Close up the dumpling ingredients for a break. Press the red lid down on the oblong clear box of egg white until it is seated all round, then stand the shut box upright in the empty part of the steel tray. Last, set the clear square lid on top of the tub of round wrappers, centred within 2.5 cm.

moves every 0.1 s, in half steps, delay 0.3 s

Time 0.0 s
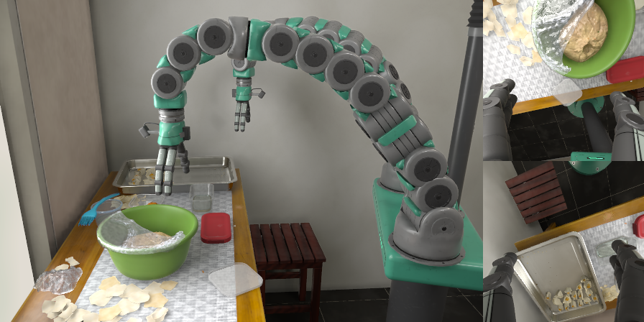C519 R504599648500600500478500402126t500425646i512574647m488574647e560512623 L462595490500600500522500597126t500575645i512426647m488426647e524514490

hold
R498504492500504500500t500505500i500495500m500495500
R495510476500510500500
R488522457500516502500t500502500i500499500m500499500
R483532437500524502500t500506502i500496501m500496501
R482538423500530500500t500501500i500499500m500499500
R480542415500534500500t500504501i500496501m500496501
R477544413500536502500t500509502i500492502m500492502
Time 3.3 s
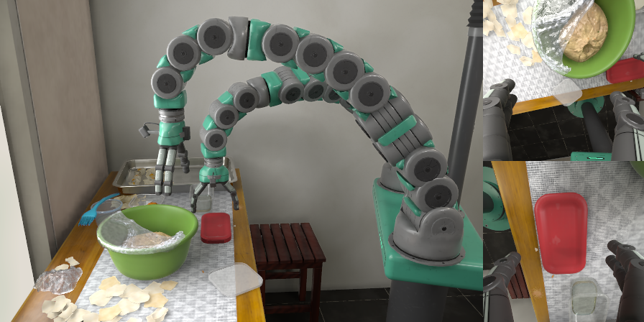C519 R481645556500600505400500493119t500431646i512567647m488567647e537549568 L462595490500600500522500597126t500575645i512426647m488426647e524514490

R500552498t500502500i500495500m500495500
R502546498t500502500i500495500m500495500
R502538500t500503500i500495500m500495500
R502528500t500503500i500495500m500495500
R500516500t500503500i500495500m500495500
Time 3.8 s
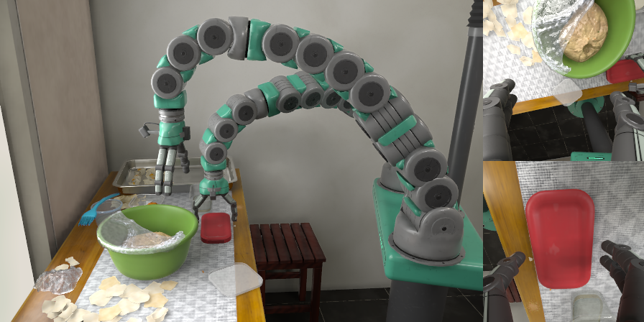C519 R481656556500600505400500493104t500438646i512559647m488559647e535556568 L462595490500600500522500597126t500575645i512426647m488426647e524514490

R500506500t500503499i500495500m500495500
Rt500499499i500495500m500495500
Rt500504501i500497501m500497501
Rt500513502i500492501m500492501
Rt500521501i500488500m500488500
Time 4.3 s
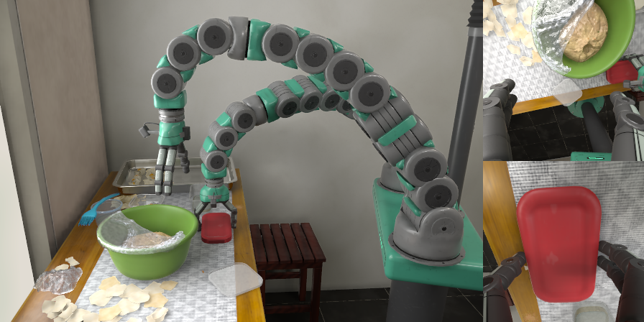C519 R481662556500600505400500493095t500441645i512553646m488553646e533560568 L462595490500600500522500597126t500575645i512426647m488426647e524514490

Rt500521501i500486500m500486500
R500498500t500521500i500484500m500484500
R500486500
R500472500
R500458500
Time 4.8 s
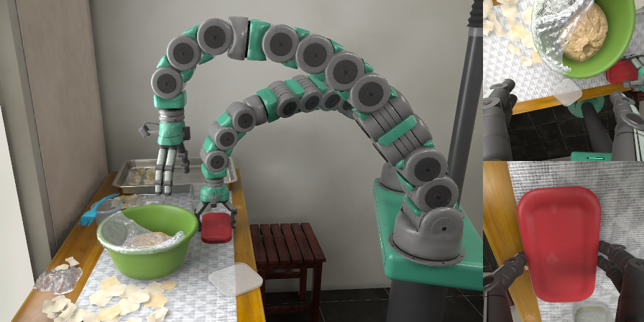C519 R481661556500600505400500493092t500442646i512552647m488552647e534560568 L462595490500600500522500597126t500575645i512426647m488426647e524514490

R500452500
R500458500
R500470502
R498484502
R498494500
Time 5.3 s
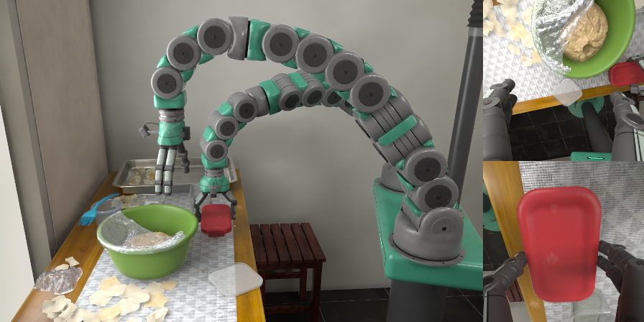C519 R481652556499600505400500493092t500443646i512552647m488552647e535554568 L462595490500600500522500597126t500575645i512426647m488426647e524514490

hold
hold
R498480502
R497460510
R488450535498500502500
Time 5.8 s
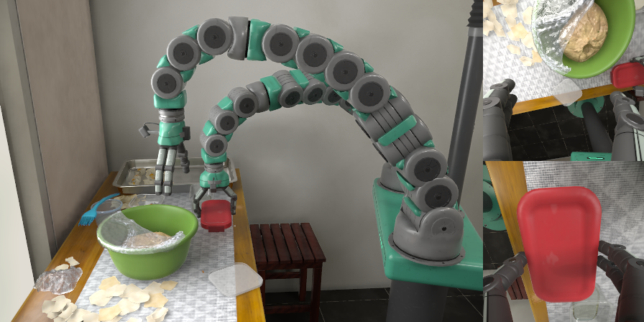C519 R481649556500600505400500493092t500443646i512552647m488552647e536552568 L462595490500600500522500597126t500575645i512426647m488426647e524514490

R481452561496500502500
R474474585496500502500
R469496600494500504500
R467508606494500504500
R465508606494500504500
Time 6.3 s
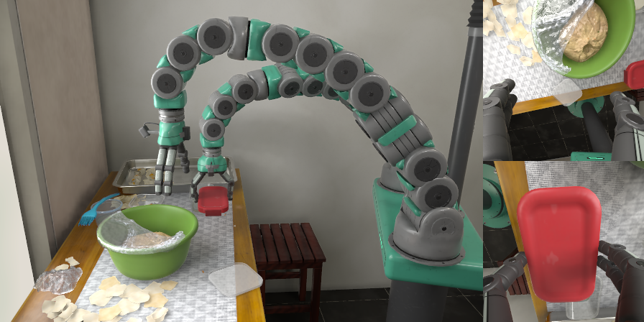C519 R478639566498600503400498493092t500443646i512552647m488552647e537546573 L462595490500600500522500597126t500575645i512426647m488426647e524514490

R467508604494500506500
R471506594496500506500
R478504573496500504500
R485502551
R491500526
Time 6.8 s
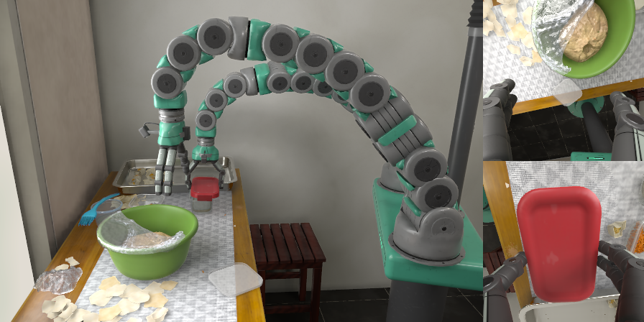C519 R468640594494600498400494493092t500443646i512552647m488552647e532546595 L462595490500600500522500597126t500575645i512426647m488426647e524514490

R496500506500500502500
hold
hold
R500510500
R500520502
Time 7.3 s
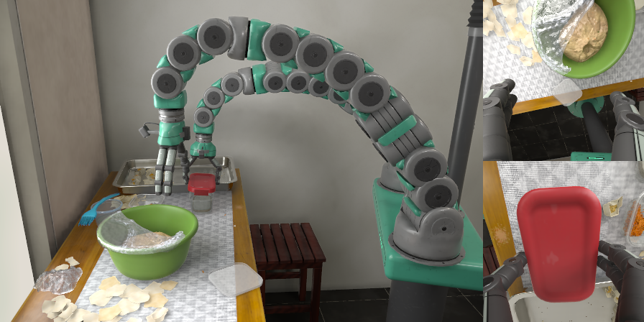C519 R465641604492600496401492493092t500443646i512552647m488552647e530548605 L462595490500600500522500597126t500575645i512426647m488426647e524514490

R500524502
R500524500e498520504
R500518500
R500510500
R500504498
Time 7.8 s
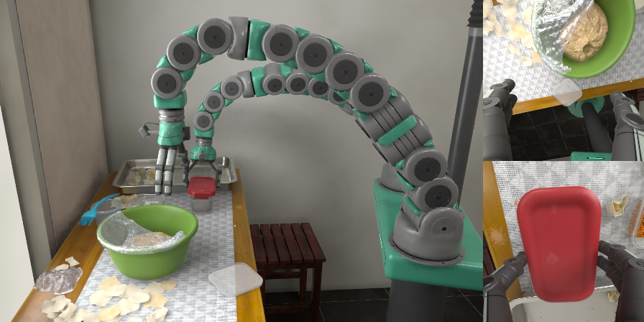C519 R465645604492600496401492493092t500443646i512552647m488552647e529550605 L462595490500600500522500597126t500575645i512426647m488426647e524514490

R498502496
R496502496
R496502496
R496502496502500496500
R498504496504498492500
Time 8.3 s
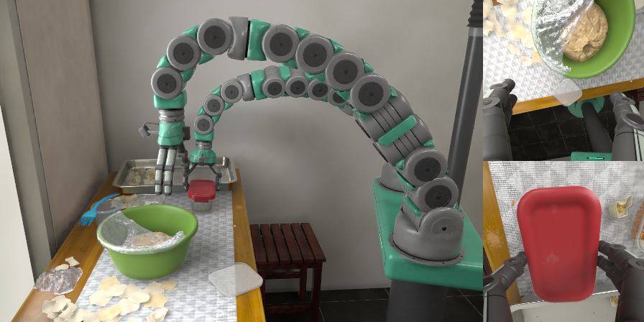C519 R465647603492600496401492493092t500443646i512552647m488552647e529552605 L462595490500600500522500597126t500575645i512426647m488426647e524514490

R498506498505498490500
R496506498506500492500
R500506500504502494500
hold
hold
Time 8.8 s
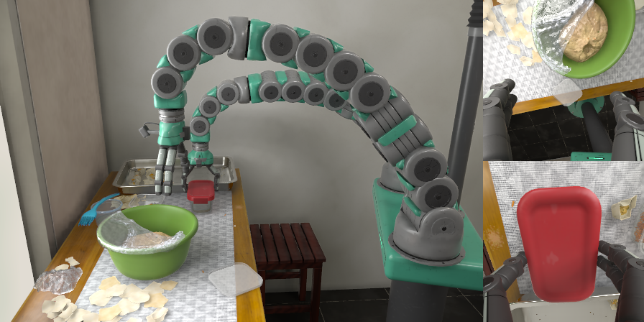C519 R464648602498600499400498492092t500443646i512552647m488552647e526556606 L462595490500600500522500597126t500575645i512426647m488426647e524514490

hold
hold
R500508500
R500516500
R500518500
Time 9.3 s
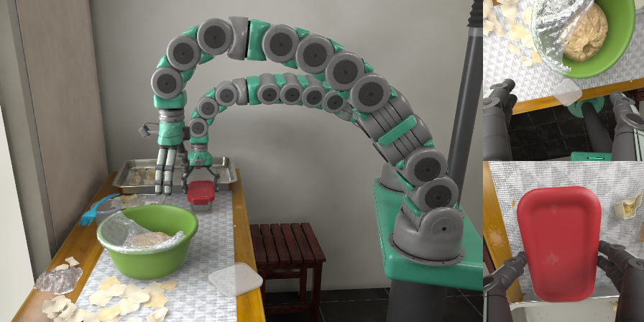C519 R464649603500600500400500493092t500443646i512552647m488552647e524558606 L462595490500600500522500597126t500575645i512426647m488426647e524514490

R500520498
R500518500
R500514500
R500502500
R500492500
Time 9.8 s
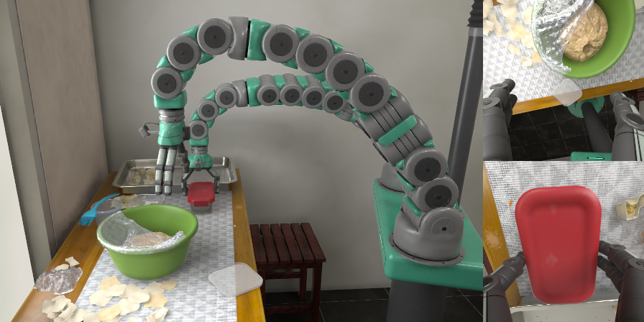C519 R464651602499600500400499493092t500442645i512551647m488551647e524559605 L462595490500600500522500597126t500575645i512426647m488426647e524514490

R500480500
R500466500
R500464500
R500472500
R500482498
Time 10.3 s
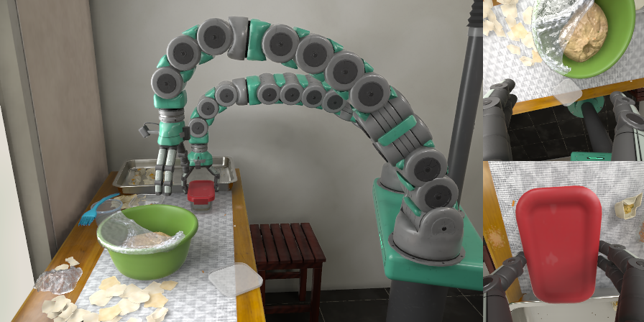C519 R464648602500600500400500493092t500442645i512551647m488551647e524558606 L462595490500600500522500597126t500575645i512426647m488426647e524514490

hold
R500498500
hold
hold
hold
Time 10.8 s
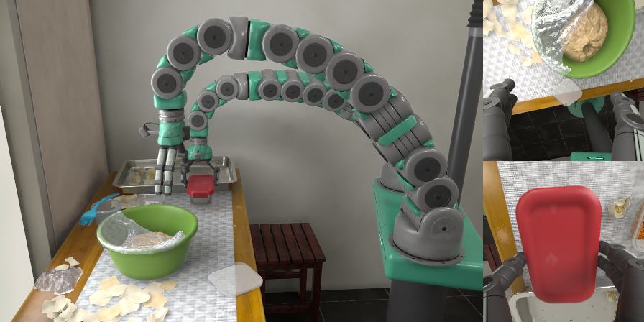C519 R464643602499600500400500493092t500442645i512551647m488551647e525555605 L462595490500600500522500597126t500575645i512426647m488426647e524514490

hold
hold
hold
hold
hold
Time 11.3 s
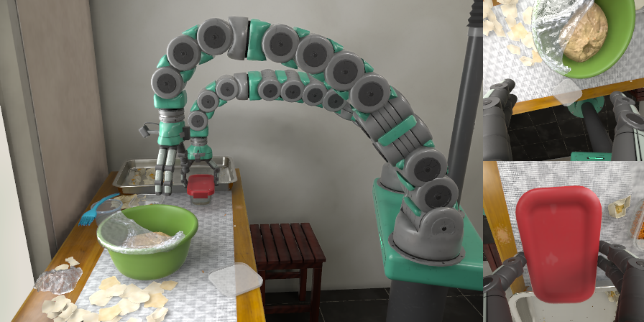C519 R464643602500600500400500493092t500442645i512551647m488551647e525555605 L462595490500600500522500597126t500575645i512426647m488426647e524514490

hold
hold
Rt500522501
hold
hold
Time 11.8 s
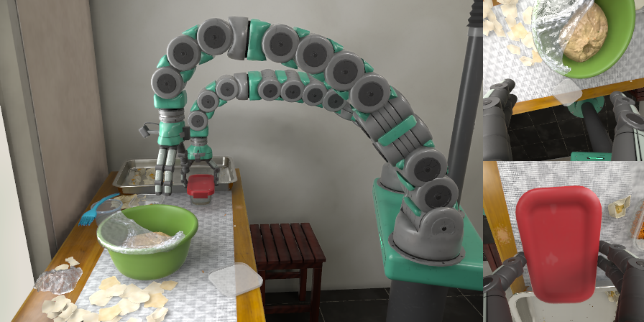C519 R464643602500600500400500493092t500442645i512551647m488551647e525555605 L462595490500600500522500597126t500575645i512426647m488426647e524514490

hold
hold
hold
hold
hold
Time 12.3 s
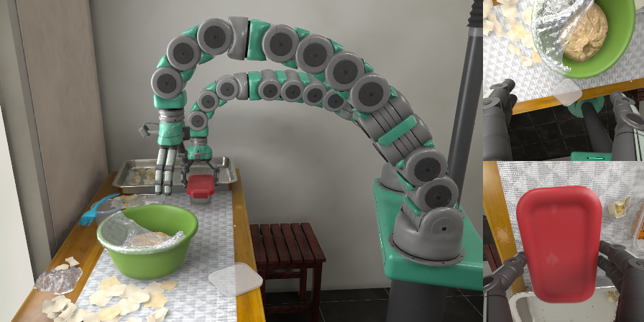C519 R464643602500600500400500493092t500443646i512552647m488552647e525555605 L462595490500600500522500597126t500575645i512426647m488426647e524514490

hold
hold
hold
hold
hold
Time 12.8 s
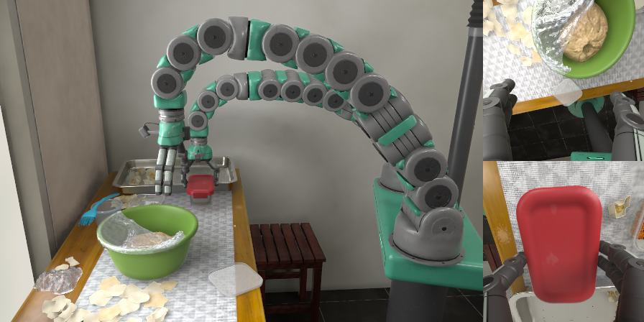C519 R464643602500600500400500493092t500443646i512552647m488552647e525555605 L462595490500600500522500597126t500575645i512426647m488426647e524514490

R500482500
R500466504
R499450522
R500444544500498500500
R502462572
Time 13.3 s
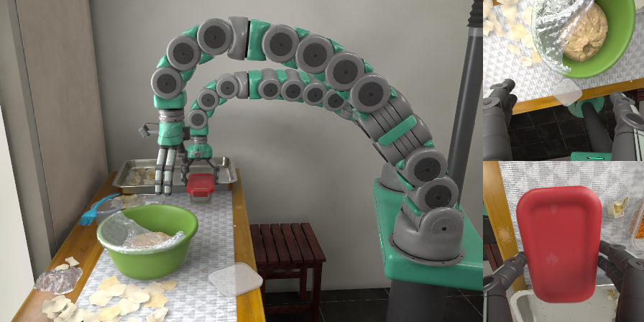C519 R464640602499600500400499493092t500443646i512552647m488552647e525554605 L462595490500600500522500597126t500575645i512426647m488426647e524514490

R501484592
R499496604
R497498604500498500500
R499498604502498502500e502522574
R501498604502498502500e504524572
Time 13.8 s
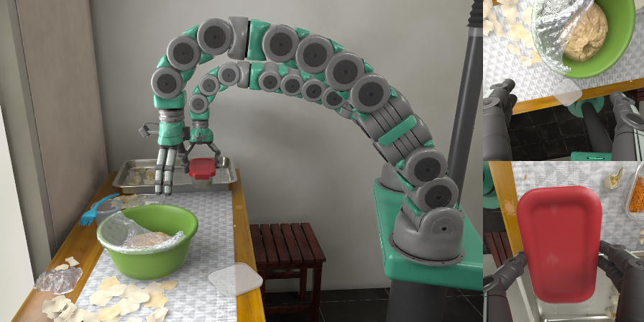C519 R464631620500600500400500492092t500443646i512552647m488552647e527549615 L462595490500600500522500597126t500575645i512426647m488426647e524514490

R500498606e500524570
R497500602e493520560
R499508602500498500500e493526556
R501516596e491534549 L500500500
R500544578e490546541
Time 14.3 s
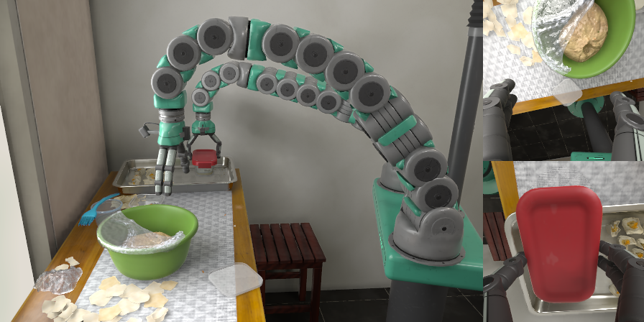C519 R464631649499600500400499491092t500443646i512552647m488552647e527555635 L462595490500600500522500598126t500575645i512426647m488426647e524514490

R499566550
R497564524502500500500 L500500500
R498554506
R500538498500500498500
R502524500 L500500500
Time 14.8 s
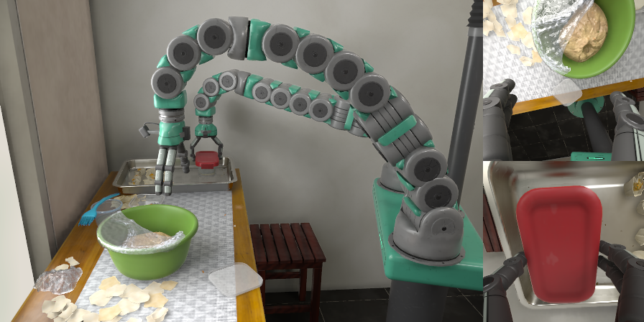C519 R464642669499600500401499490092t500443646i512552647m488552647e524566648 L462595490500600500522500597126t500575645i512426647m488426647e524514490

hold
R500500500
hold
hold
hold
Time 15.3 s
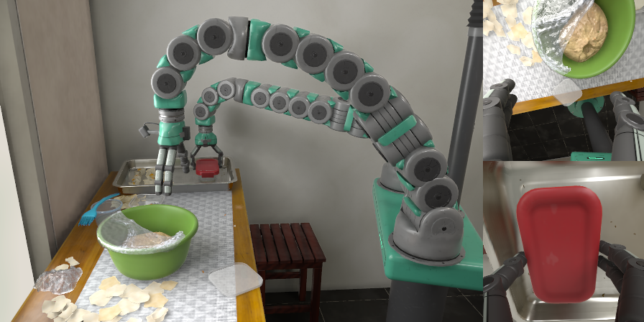C519 R464649670500600500401500490092t500443646i512552647m488552647e523572649 L462595490500600500522500597126t500575645i512426647m488426647e524514490

hold
hold
hold
hold
hold
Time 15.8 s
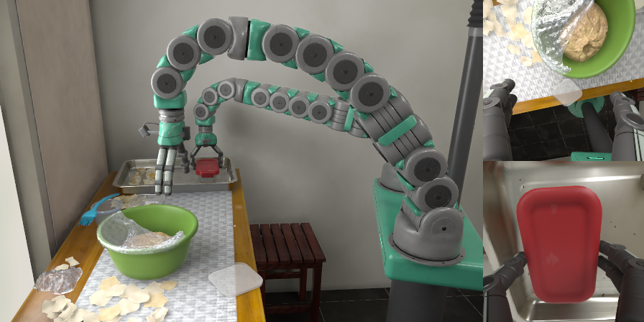C519 R464650670500600500401500490092t500443646i512552647m488552647e523572649 L462595490500600500522500597126t500575645i512426647m488426647e524514490

hold
hold
hold
hold
R500500500t500512501i500491500m500491500 L508506500500494502500
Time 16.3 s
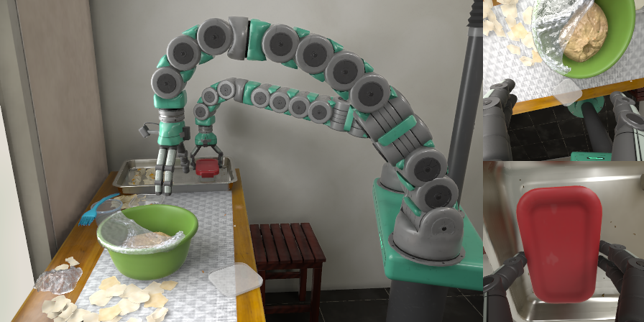C519 R464650670500600500401500490092t500443646i512552647m488552647e523572649 L462595490500600500522500597126t500575645i512426647m488426647e524514490

R500502500t500501500i500499500m500499500 L518514499500488506500
Rt500499500i500501500m500501500 L530522498501482510500
Rt500499500i500501500m500501500 L540528498501476514500
Rt500498500i500502500m500502500 L548536498501472516500
R500498500t500498500i500502500m500502500 L552536497499470516500
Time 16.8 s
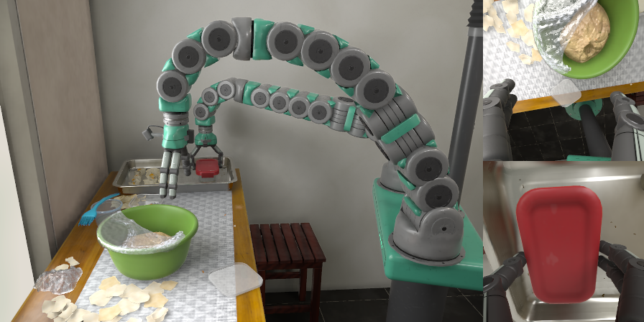C519 R464650670500600500401500490094t500441645i512553647m488553647e523572649 L464597490497600500516500599126t500575645i512426647m488426647e526513490

R500492500t500494500i500508500m500508500 L552540497497468516500
R500482500t500492500i500511500m500511500 L550538497497468516500
R500472498t500494500 L550540497497468514500
R504462498t500498500 L550538499497470514500
R514444495 L552540499495470514500
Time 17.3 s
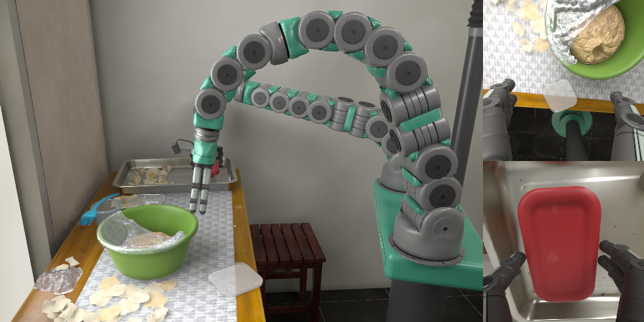C519 R464649670500600500401500490105t500436645i512559647m488559647e523572649 L477607489482598496488502599126t500575645i512426647m488426647e543508493

R524430493 L552540497493468514500
R537430488e536416490 L548548498493470514500
R545436484e543410486 L544560500493472512500
R541452488 L534576498492478508500
R529466488 L520590499496486506500
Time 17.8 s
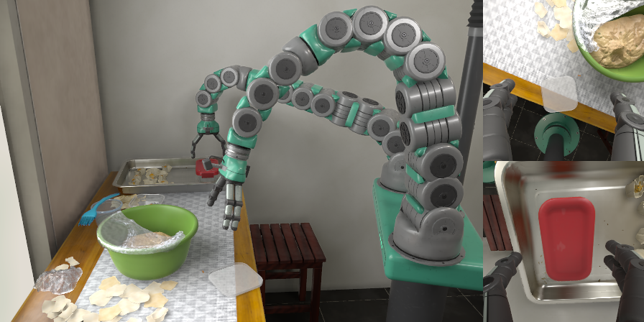C519 R468635668500600500401500490115t500433645i512565647m488565647e526561648 L491619488471594484459503591126t500575645i512426647m488426647e557510506

R516482493 L514596499498492502500
R504496498 L508590502498496502500
L506568502498496502500
L506548500
L502524500
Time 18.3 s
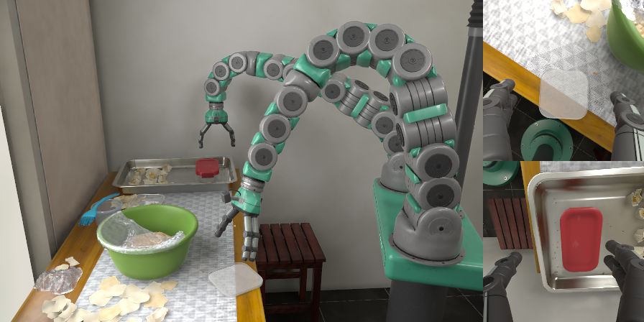C519 R476625665499600500401500490116t500433645i512565647m488565647e535544644 L497641488468592476446503584126t500575645i512426647m488426647e554524518

L502508500
hold
hold
L498518502
L500538500
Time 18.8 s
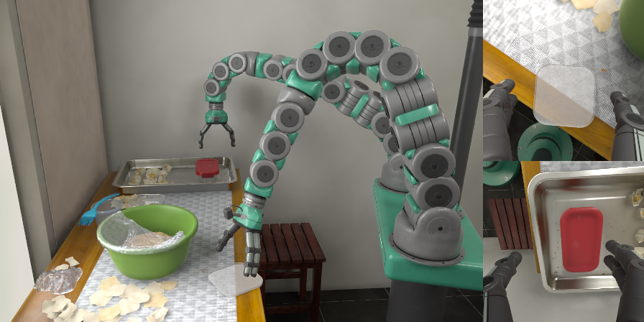C519 R476625665500600500401500490116t500433645i512565647m488565647e534544644 L498650488468591475444504583126t500575645i512426647m488426647e549532521

L500548500500502500500
L500548500
L500540500
L498524500
L498510500500500502500
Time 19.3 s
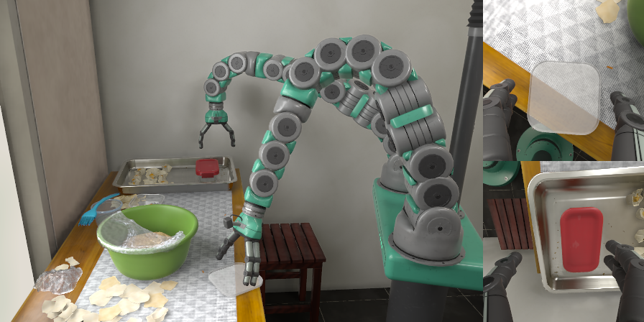C519 R476625665500600500401500490116t500433645i512565647m488565647e534544644 L498658488468591475445504583126t500575645i512426647m488426647e545537521

hold
hold
L502504500
hold
L500504500
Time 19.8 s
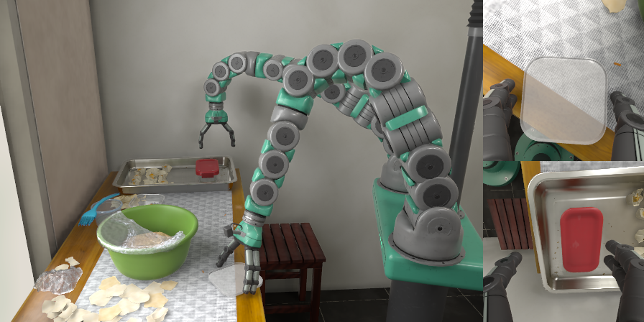C519 R476625665500600500401500490116t500433645i512565647m488565647e534544644 L498663488468591475445503583126t500575645i512426647m488426647e542542521

hold
hold
Lt500499500i500501500m500501500
Lt500495500i500505500m500505500
Li500505500
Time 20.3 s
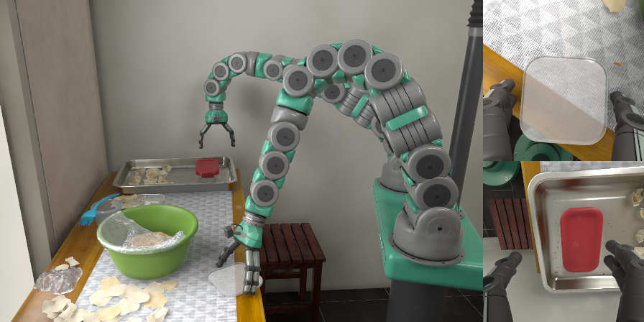C519 R476625665500600500401500490116t500433645i512565647m488565647e534544644 L498663488467591475445503583126t500575645i512426647m488426647e541542521

Lt500494500i500505500m500506500
Lt500494501i500504500m500506501
L502502500t500494501i500504500m500507501
Lt500494501
Lt500496501i500499500m500502501
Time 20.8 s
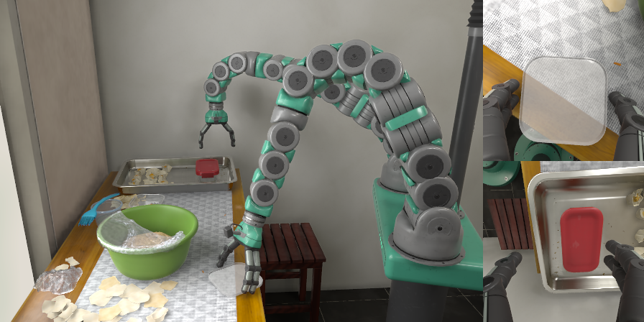C519 R476625665500600500401500490116t500433645i512565647m488565647e534544644 L498663488467591475445503583124t500572644i512432647m488430646e541542521

Lt500496502i500502501m500505502
Lt500492503i500505501m500508502
Lt500489503i500508501m500510502
L500498500
L500488500
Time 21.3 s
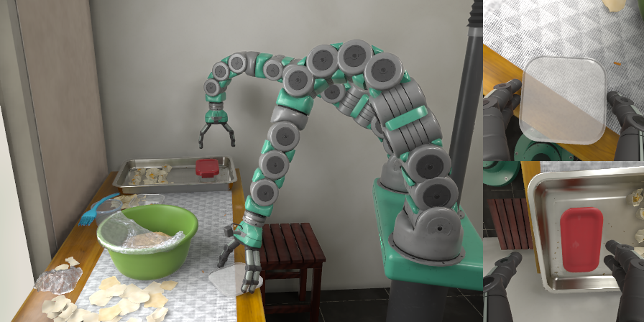C519 R476625665500600500401500490116t500433645i512565647m488565647e534545644 L498663488467591475445503583118t500569645i512436647m488432646e541542521

L500472498t500490502i500502500m500510502
L500456500i500502500m500511502
L498452500
L500458500t500492501i500502500m500510502
L500472500t500493501i500501500m500509502
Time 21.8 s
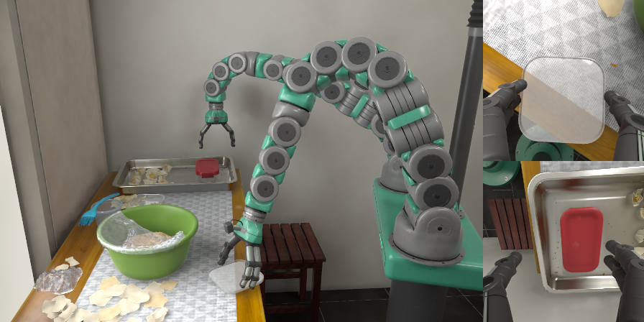C519 R476625665500600500401500490116t500433645i512565647m488565647e534545644 L498659488468591475445503583112t500566646i512442648m488432646e543540521

Lt500495501i500499500m500508502
Lt500496501m500507502
Lt500497501i500498500
Lm500506501
L500490500
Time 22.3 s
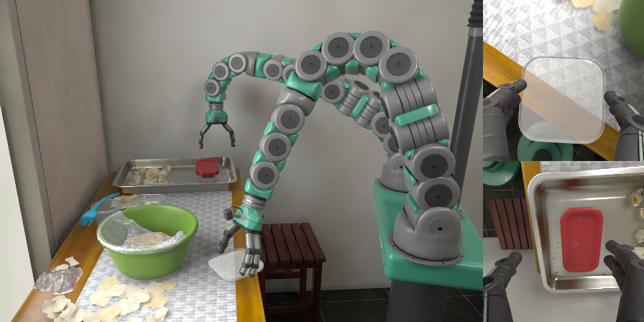C519 R476625665500600500401500490116t500433645i512565647m488565647e534545644 L498651488468591475445503583113t500566646i512441648m488432646e548533521

L500474500t500494501m500506501
L498450500i500501500m500507502
L498430502t500493501
L494416506500502500500t500494501m500508502e542444492
L487406515500504498500t500495501m500509502
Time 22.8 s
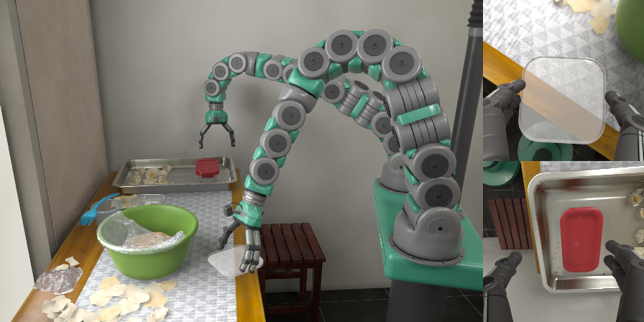C519 R476625665500600500401500490116t500433645i512565647m488565647e534545644 L498647488467591475445503583114t500567646i512440648m488432646e550531521

L466420530500508500500
L443450551500512500500m500508502
L431478564500514498500t500496501
L424492572500516500500
L424500572500518500500i500499500
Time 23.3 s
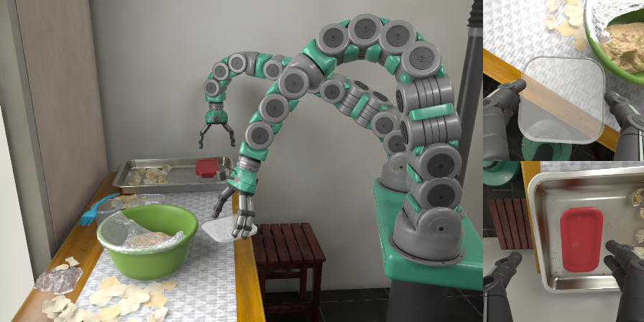C519 R476625665500600500401500490116t500433645i512565647m488565647e534545644 L492625493466591476449503586113t500566646i512441648m488432646e560518520

L422500572502518502500
L422502572502518502500
L424502570502518502500
L422502572502518502500t500495501i500501500
L420500572502518502500
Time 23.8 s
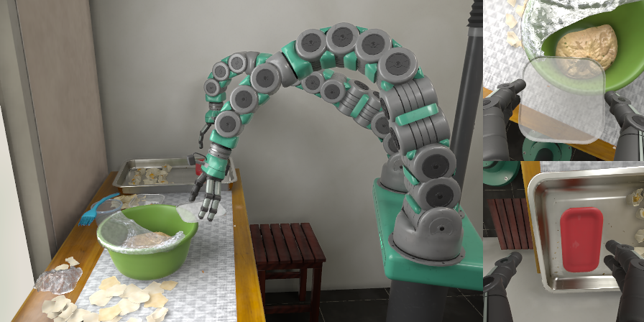C519 R476625665500600500401500490116t500433645i512565647m488565647e534544644 L472623513464591481462504593113t500567646i512440648m488432646e549521528

L424502570500518502500
L422502570500518502500
L422500572502516502500
L420502572502518502500
L422502572502518502500t500496501i500499500
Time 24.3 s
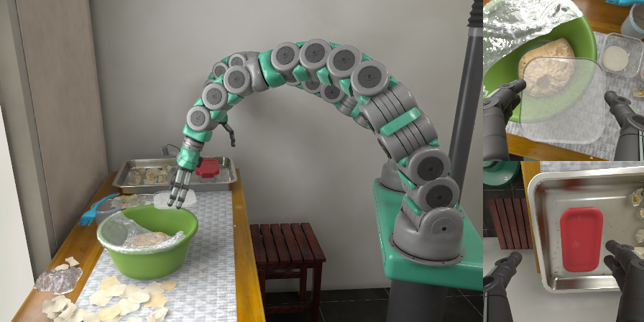C519 R476625665500600500401500490116t500433645i512565647m488565647e534544644 L451623533461591487478505597113t500566646i512441648m488432646e534529532

L424500572502518502500e430546504
L427502566502516502500e433546514
L431506562502516502500e439552521
R502500500 L441502553502514502500e451552523
L458502538500508502500t500495501i500501500
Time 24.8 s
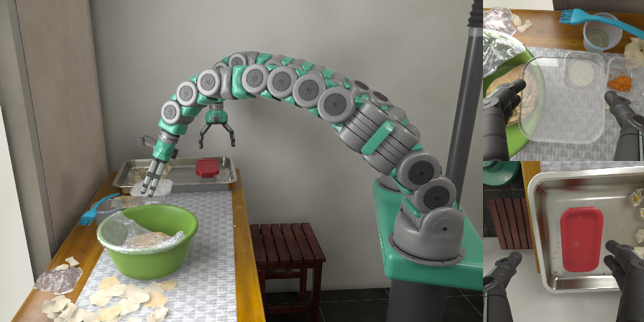C519 R476625666500600500401500490116t500433645i512565647m488565647e534544644 L430623552460592494494504600113t500567646i512440648m488432646e516542533

R500500500 L475504521500504502500
L490504509500502502500
hold
hold
R500500500 L500500500
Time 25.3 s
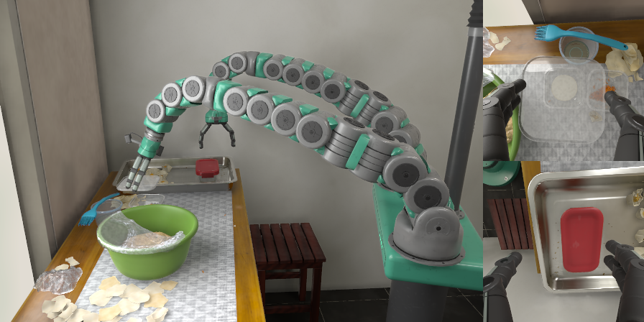C519 R476625665500600500401500490116t500433645i512565647m488565647e535544644 L418624562460592497502504600113t500567646i512441648m488432646e504556538

L498508500
L492522500502502500500i500499500
L490544501
L492568500
L496580500
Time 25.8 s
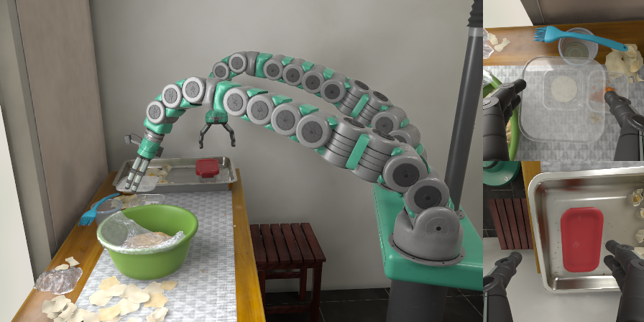C519 R476625665500600500401500490116t500433645i512565647m488565647e535544644 L418625563459591498502503600113t500567646i512441648m488432646e504556538

L498584500
L502576500i500501500
L502556500
L500534500
L500522500
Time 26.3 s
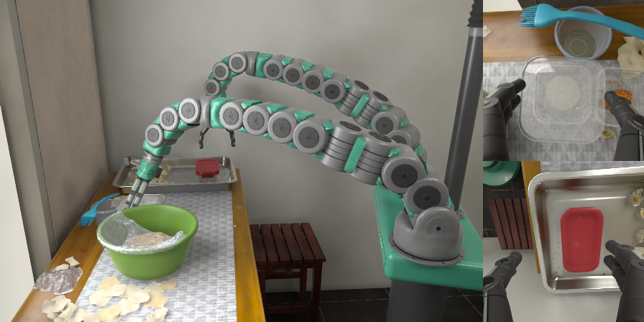C519 R476625665500600500401500490116t500433645i512565647m488565647e535544644 L416644563460592498503503600113t500567646i512440648m488432646e501565538

L500514500
hold
Li500499500
Lm500507502
hold
